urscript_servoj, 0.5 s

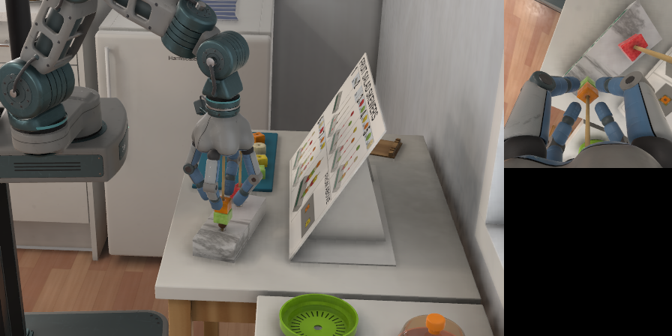R joints 101 -73 23 97 1 60 -8, 381 -357 110, 0 -1 -100, 93 -37 0, 40, tips 0 -29 158, 29 0 158, 0 29 158, -29 0 157. Torso joints 542. Base. Camera 337 -1705 810, 6 90 -43, 100 -6 2
servoj([1.7662, -1.2709, 0.3970, 1.6899, 0.0125, 1.0513, -0.1316])
rq_move(192)
set_thumb([0.000, -0.029, 0.158])
set_index([0.029, 0.000, 0.158])
set_middle([0.000, 0.029, 0.158])
set_ring([-0.029, 0.000, 0.157])
set_torso([0.542])
set_base([0.000, 0.000, 0.0000])

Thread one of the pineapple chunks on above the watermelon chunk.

servoj([1.6585, -1.1582, 0.2435, 1.5186, 0.0160, 1.3819, -0.1240])
set_thumb([0.000, -0.030, 0.157])
set_index([0.030, 0.000, 0.157])
set_base([0.000, 0.000, 0.0002])
